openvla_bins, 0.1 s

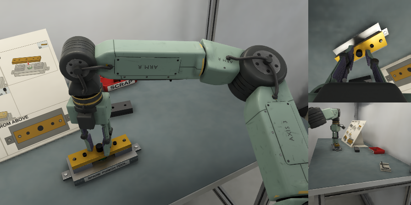R -139 105 689, 2 77 64, -100 -2 6, 32. Base. Camera 587, -2 -77 -64

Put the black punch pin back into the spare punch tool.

128 127 127 128 128 128 69 128 128 128
